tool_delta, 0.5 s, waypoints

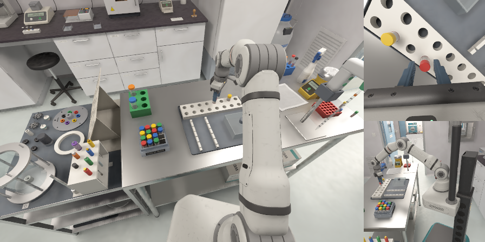R 192 627 680, 0 100 0, -53 0 -85, 37. Base. Head 13 51. Camera 700, 0 78 63, 100 0 0

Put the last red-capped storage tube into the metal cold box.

R500500514500500500481 B500500500 E498499
